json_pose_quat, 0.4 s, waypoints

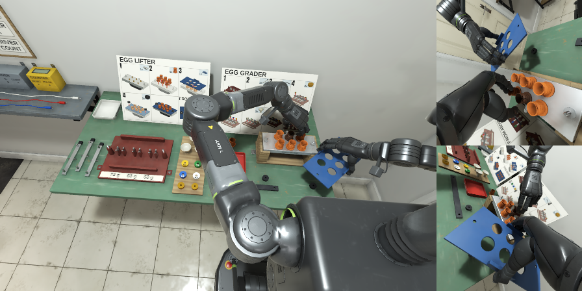R 358 -134 159, 9 8 -99, 70 71 12, 96, tips 15 -21 118, 21 110 122, 4 106 126, -12 106 122, -28 102 103. L 497 -1 161, 34 -22 -92, 53 84 0, 40, tips 15 -20 124, 24 -74 126, 7 -75 125, -10 -40 66, -22 -39 60. Base. Camera -103 303 842, 58 0 -81, 6 -100 4
{"right": {"position": [0.358, -0.134, 0.159], "rotation": [0.024, 0.378, 0.924, 0.055], "gripper": 0.096, "thumb": [0.015, -0.021, 0.118], "index": [0.021, 0.110, 0.122], "middle": [0.004, 0.106, 0.126], "ring": [-0.012, 0.106, 0.122], "little": [-0.028, 0.102, 0.103]}, "left": {"position": [0.497, -0.001, 0.161], "rotation": [0.197, 0.272, 0.940, -0.058], "gripper": 0.040, "thumb": [0.015, -0.020, 0.124], "index": [0.024, -0.074, 0.126], "middle": [0.007, -0.075, 0.125], "ring": [-0.010, -0.040, 0.066], "little": [-0.022, -0.039, 0.060]}, "base": [0.000, 0.000, 0.000]}

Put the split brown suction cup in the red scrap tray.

{"right": {"position": [0.358, -0.133, 0.160], "thumb": [0.014, -0.018, 0.119], "index": [0.021, 0.104, 0.124], "middle": [0.004, 0.103, 0.126], "ring": [-0.011, 0.103, 0.123]}, "left": {"position": [0.497, -0.002, 0.129], "rotation": [0.197, 0.273, 0.940, -0.058], "middle": [0.007, -0.074, 0.125], "little": [-0.021, -0.039, 0.059]}}
